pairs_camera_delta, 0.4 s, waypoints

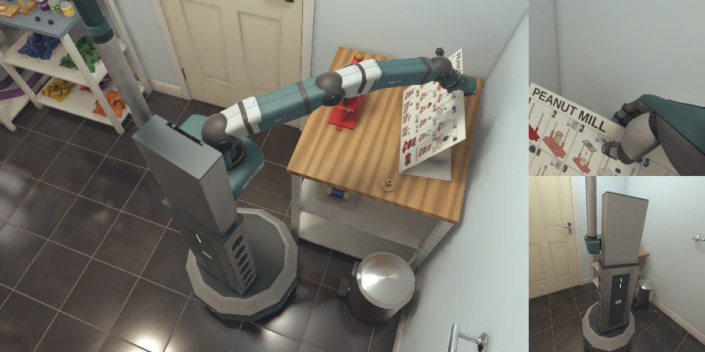R 673 -297 1418, 14 12 98, 97 16 -16, 29, tips 15 27 124, 25 72 125, 8 69 126. Base. Camera 2125, -6 -51 -86

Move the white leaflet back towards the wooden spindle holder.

position x=+0 y=-1 z=-2 rotation rx=+0.0 ry=+0.0 rz=+0.0 grip=+12 thumb thumb_x=+0 thumb_y=-7 thumb_z=+0 index index_x=-1 index_y=+3 index_z=+0 middle middle_x=-1 middle_y=+6 middle_z=-1 | base forward=+0 left=+0 turn_left=+0.0
